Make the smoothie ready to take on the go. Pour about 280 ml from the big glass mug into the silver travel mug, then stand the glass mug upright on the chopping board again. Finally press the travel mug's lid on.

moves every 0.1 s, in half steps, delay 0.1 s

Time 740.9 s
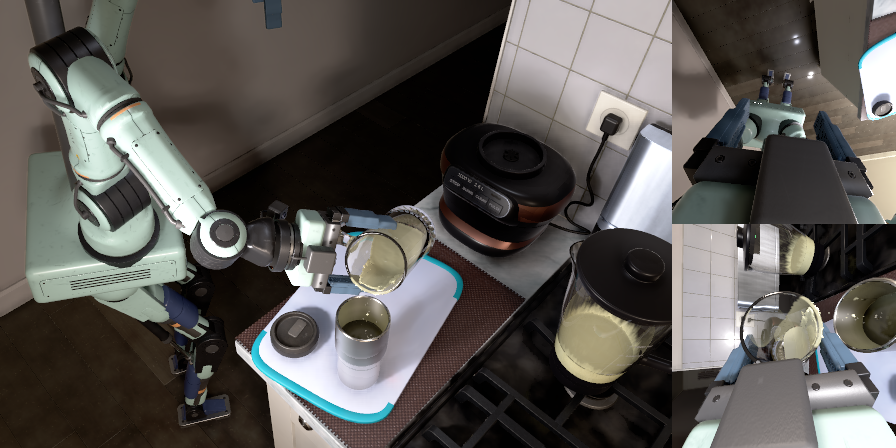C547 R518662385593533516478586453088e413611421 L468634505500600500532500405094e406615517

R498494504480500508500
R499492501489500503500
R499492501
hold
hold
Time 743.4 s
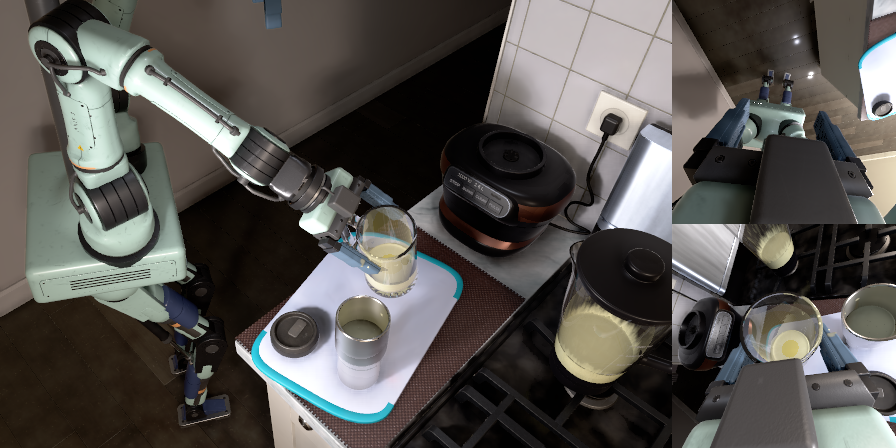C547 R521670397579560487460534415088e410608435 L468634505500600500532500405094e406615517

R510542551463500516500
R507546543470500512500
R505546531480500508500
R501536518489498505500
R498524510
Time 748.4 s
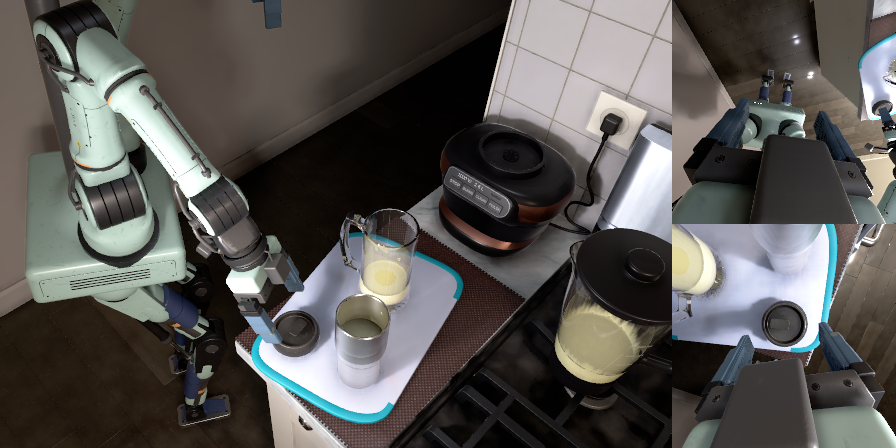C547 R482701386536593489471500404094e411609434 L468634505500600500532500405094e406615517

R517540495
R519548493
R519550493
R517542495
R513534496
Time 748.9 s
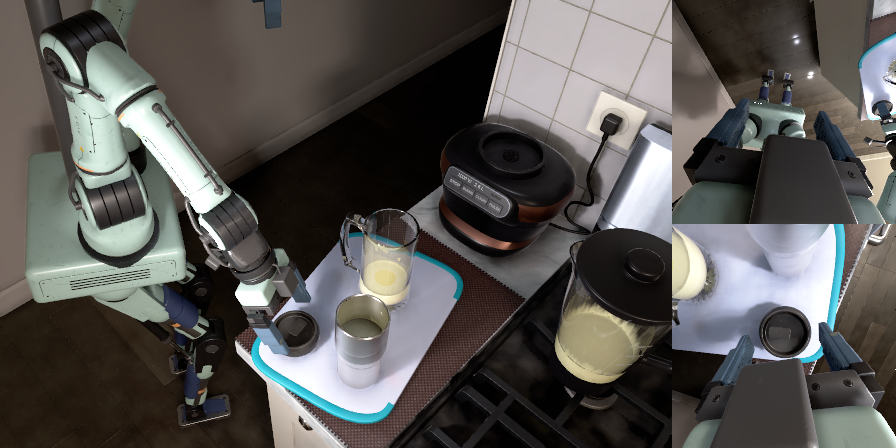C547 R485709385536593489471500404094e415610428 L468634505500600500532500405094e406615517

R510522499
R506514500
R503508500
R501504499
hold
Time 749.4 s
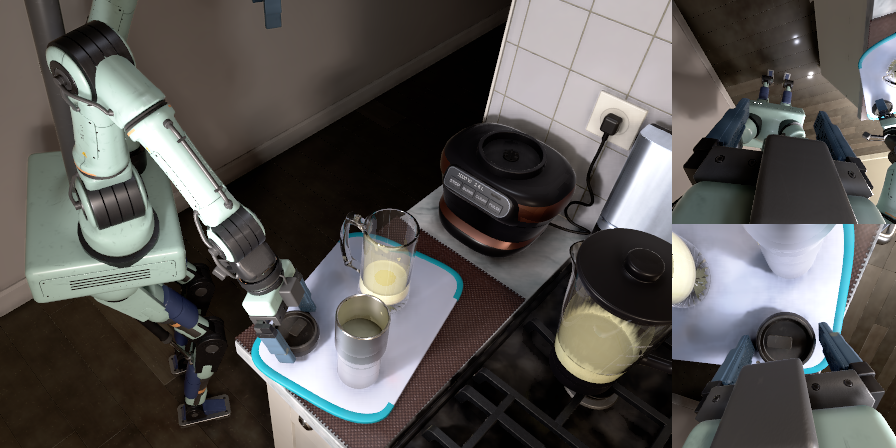C547 R487713385536593489471500404094e418611424 L468634505500600500532500405094e406615517

hold
R500500500500500500460
R500500500500500500460
R500500500500500500460
R500500500500500500490
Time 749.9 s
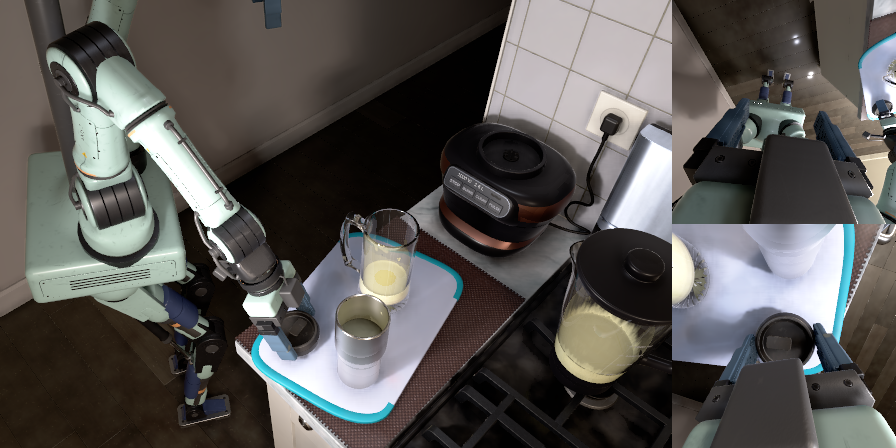C547 R487714384536593489471500404080e418611424 L468634505500600500532500405094e406615517

R500500500500500500490
R500500500500500500490
hold
hold
hold
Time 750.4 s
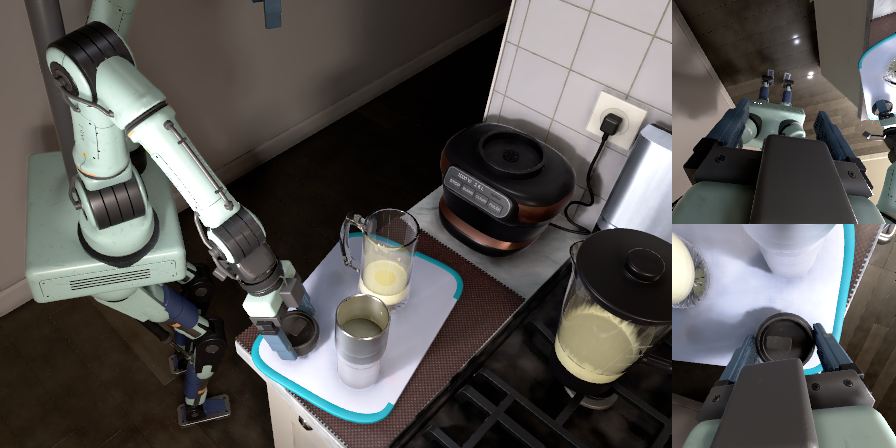C547 R487714384536593489471500404080e418611424 L468634505500600500532500405094e406615517

hold
R500488500
R500472500500500497500
R501442499499500496500e480488540
R503414500497500491500
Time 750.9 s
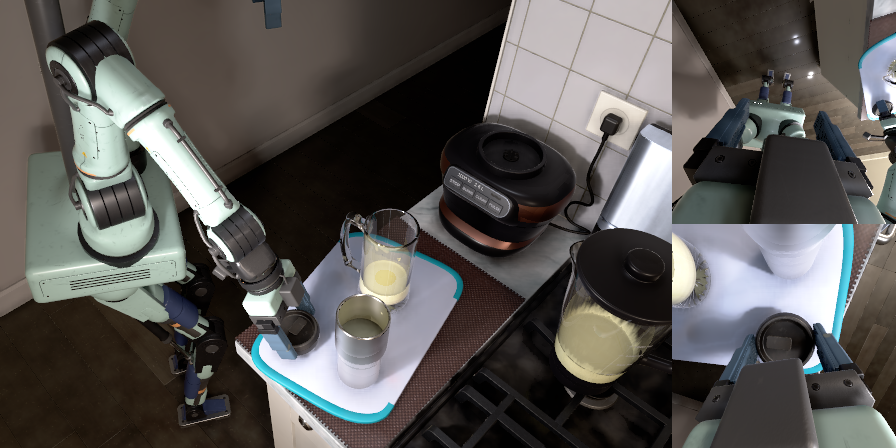C547 R487712384536593489471500404080e417611425 L468634505500600500532500405094e406615517

R503384500496500490500
R503364500496500487500
R503354500498500486500
R507352496496500484500
R527360485496500487500e484498529
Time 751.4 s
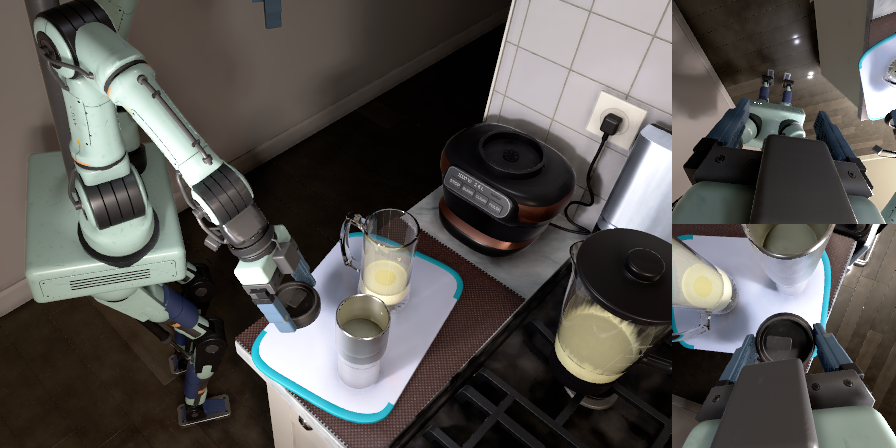C547 R487690384543590487471500404080e410608437 L468634505500600500532500405094e406615517

R552376473497500489500e513502499
R583412454497500491500
R605450439
R611486437
R602510439
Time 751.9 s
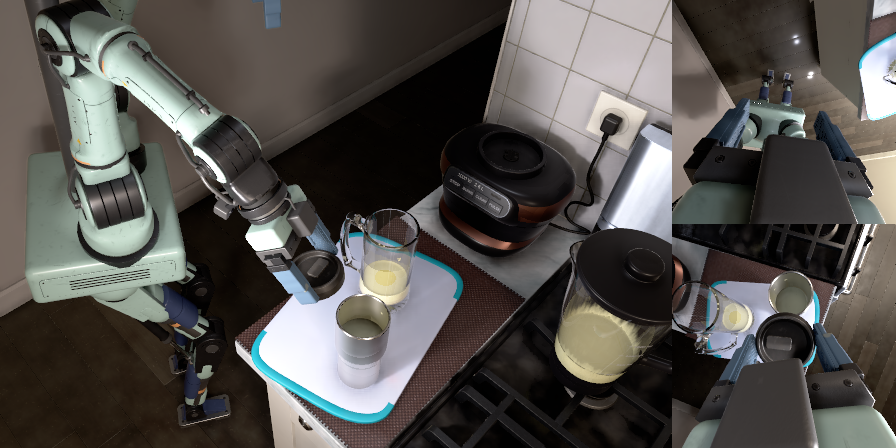C547 R498668378549586485471500404080e412609435 L468634505500600500532500405094e406615517

R575524457
R545528474
R523522489
R509512497
hold
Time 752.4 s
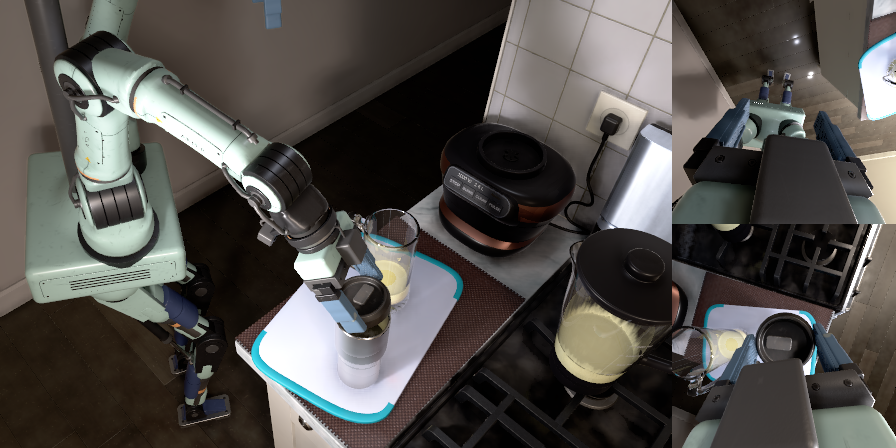C547 R512671370549586485471500404080e421613421 L468634505500600500532500405094e406615517

hold
hold
R500504500500500503500
R501510499503500506500
R501514499
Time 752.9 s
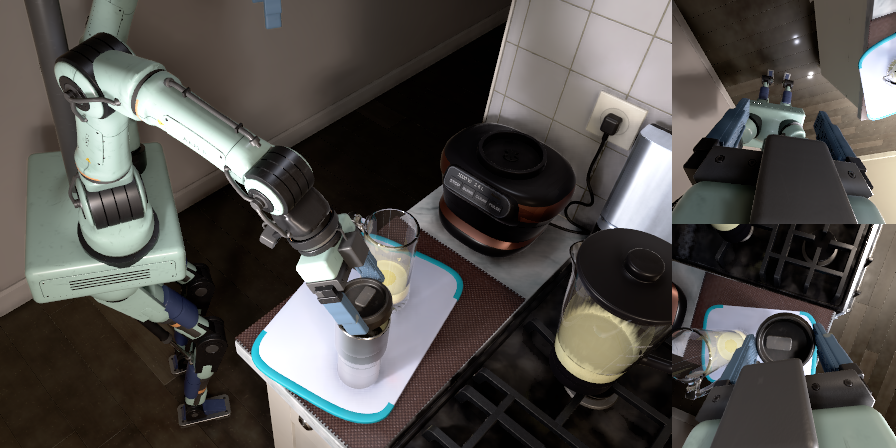C547 R512672370549586485471500404080e421613420 L468634505500600500532500405094e406615517

R499516499
R496512501
R491510503
R494506503501500504500
R496506501503500511500
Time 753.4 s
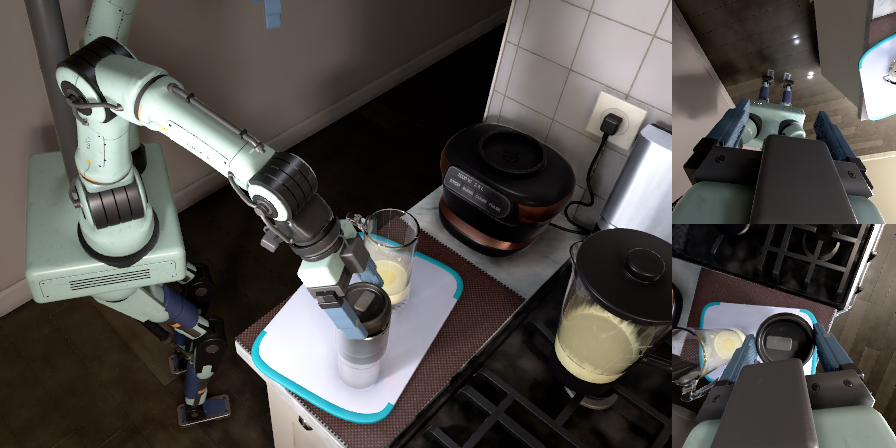C547 R512675370547587486471501404080e422614419 L468634505500600500532500405094e406615517

R499506501505500517500
R500508500505500520500
R504506499505500520500
R506506497505500517500
hold
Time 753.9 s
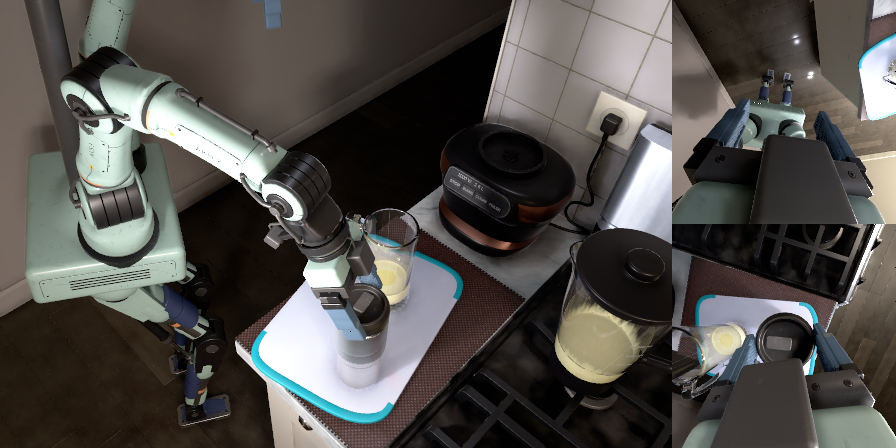C547 R512676370540591488471501404080e425616415 L468634505500600500532500405094e406615517

hold
R500500500500500503500
hold
hold
hold
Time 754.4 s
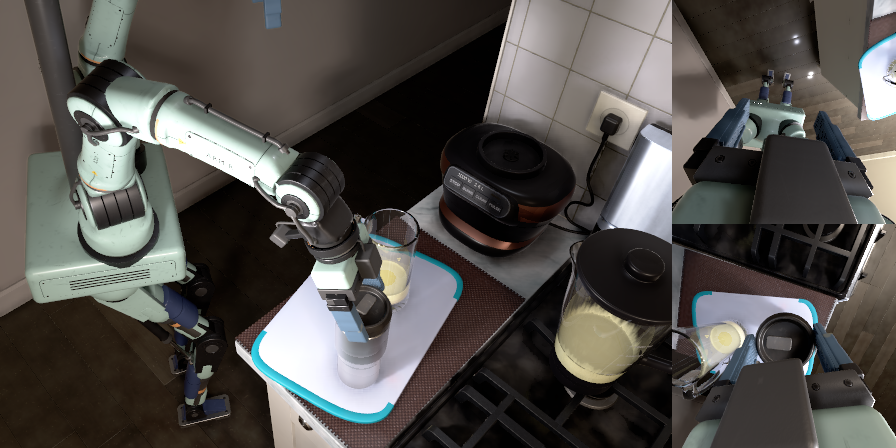C547 R512676370534594490471500404080e427618411 L468634505500600500532500405094e406615517

R500504500
R500508500
R500514500
R500516500
R499520501
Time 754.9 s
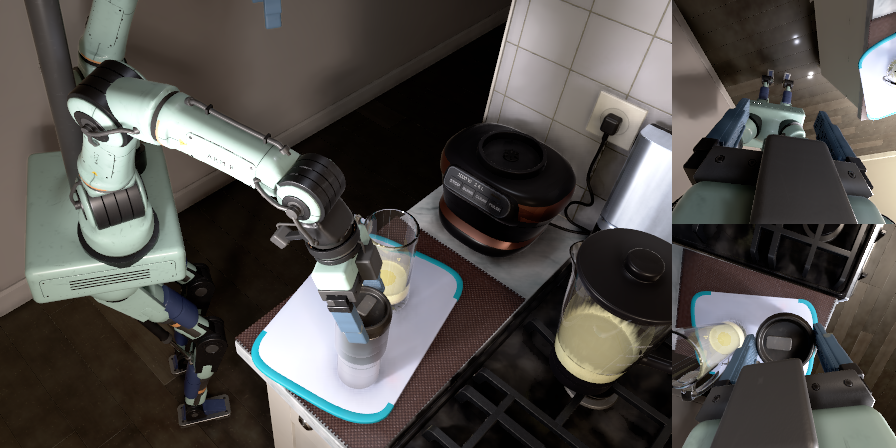C547 R513677370534593490471500404080e427618411 L468634505500600500532500405094e406615517

R497524500
hold
R499524499
hold
hold
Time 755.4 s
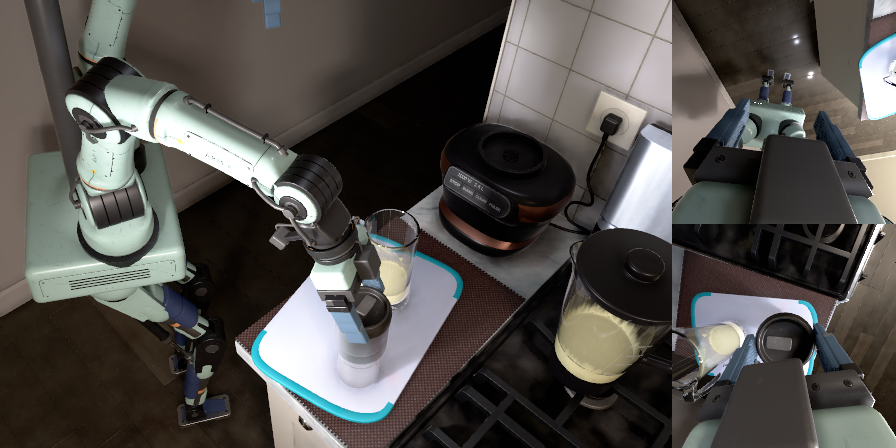C547 R513677370535593489471500404080e426618412 L468634505500600500532500405094e406615517

R499516499
R499510499
R499504499
R499498499
R499496499
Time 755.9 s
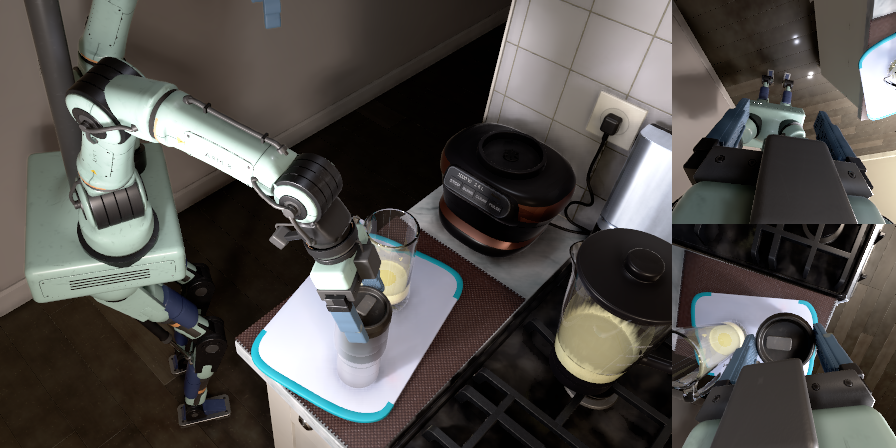C547 R513677370535593489471500404080e426618412 L468634505500600500532500405094e406615517

R501492499
R500490500
hold
hold
hold
